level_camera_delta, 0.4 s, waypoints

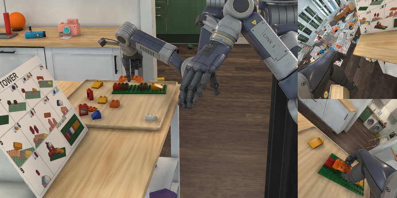R -99 551 1716, 0 100 0, 10 0 100, 25, tips 15 26 124, 24 67 125, 6 67 125, -10 43 55, -22 42 51. L 114 385 1020, 0 100 0, 78 1 62, 96, tips 15 12 123, 21 -106 124, 4 -106 125, -13 -107 122, -28 -104 102. Base. Camera 617, -1 36 93, 100 4 0

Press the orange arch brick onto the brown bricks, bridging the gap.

R504508503500500500486t504534486i498484495m500484493r500499500l501500500 L500500500500501500500 B500500500
